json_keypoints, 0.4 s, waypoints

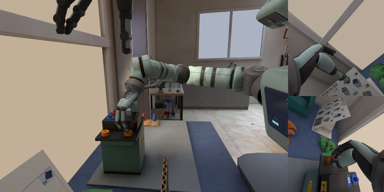R 560 -2 202, -1 -1 -100, 51 86 -1, 14, tips 13 26 105, 20 52 105, 5 52 105. L 537 240 445, 34 0 -94, -94 0 -34, 81, tips 13 10 103, 18 -89 104, 3 -90 105. Base. Camera 426 501 413, 15 -96 -22, -99 -15 -4
{"right": {"points": [560.9, -1.5, 322.1, 551.0, -16.9, 202.3, 568.2, 12.0, 201.9], "thumb": [13.0, 26.2, 104.6], "index": [19.8, 52.4, 105.4], "middle": [5.0, 52.4, 105.0]}, "left": {"points": [496.5, 240.1, 557.9, 489.9, 240.1, 428.0, 584.5, 240.0, 462.2], "thumb": [12.7, 10.3, 103.3], "index": [17.8, -89.0, 104.3], "middle": [3.4, -89.5, 105.3]}, "base": [0.0, 0.0, 0.000]}

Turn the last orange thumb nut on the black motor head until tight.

{"right": {"points": [561.2, -1.4, 313.3, 549.8, -15.1, 193.5, 570.4, 11.4, 193.2], "thumb": [12.3, 26.3, 104.6], "index": [19.8, 52.3, 105.4], "middle": [5.5, 52.9, 105.5]}, "left": {"points": [496.7, 240.3, 557.7, 490.0, 240.2, 427.8, 584.7, 240.1, 461.8]}, "base": [0.0, -0.1, 0.000]}
